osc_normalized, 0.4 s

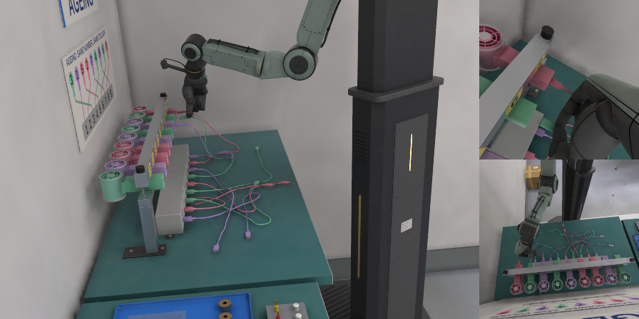R 488 341 172, -18 26 -95, 80 -52 -29, 0, tips 22 46 129, 25 64 132, 8 54 76, -13 51 68. Base. Camera -1086 1090 713, 80 -47 -38, -53 -84 -7

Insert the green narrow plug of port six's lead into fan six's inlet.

[0.014, 0.025, 0.004, -0.029, 0.005, 0.007, 1.00, 0.000, 0.000, 0.000, 0.000, 0.000, 0.000, 0.000, 0.000, 0.007, 0.000, 0.000, 0.007, 0.000, 0.000, 0.000]
